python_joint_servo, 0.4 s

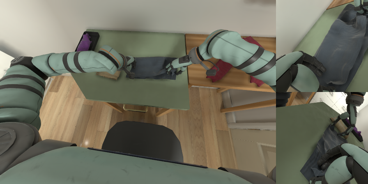R joints 65 63 -50 113 114 -73 -12, 477 -125 781, 0 -3 -100, 3 100 -3, 28, tips 13 19 105, 18 60 105, 3 59 105. L joints 68 55 -57 132 70 -100 103, 471 94 782, -4 -4 -100, -97 25 3, 34, tips 13 -16 105, 18 -63 105, 4 -63 105. Torso joints 127. Base. Camera 208 9 1202, 33 8 -94, 13 -99 -4
right.servo_j([1.142, 1.092, -0.874, 1.965, 1.986, -1.282, -0.205])
right.gripper.move(0.028)
right.move_thumb(0.013, 0.019, 0.105)
right.move_index(0.018, 0.060, 0.105)
right.move_middle(0.003, 0.059, 0.105)
left.servo_j([1.179, 0.964, -0.998, 2.297, 1.229, -1.747, 1.803])
left.gripper.move(0.034)
left.move_thumb(0.013, -0.016, 0.105)
left.move_index(0.018, -0.063, 0.105)
left.move_middle(0.004, -0.063, 0.105)
torso.move(0.127)
base.move(0.000, 0.000, 0.000)

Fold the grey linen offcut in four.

right.servo_j([1.156, 1.093, -0.883, 1.968, 1.983, -1.296, -0.186])
right.gripper.move(0.027)
right.move_index(0.017, 0.060, 0.105)
left.servo_j([1.190, 0.963, -0.996, 2.285, 1.260, -1.747, 1.797])
left.move_index(0.017, -0.064, 0.105)
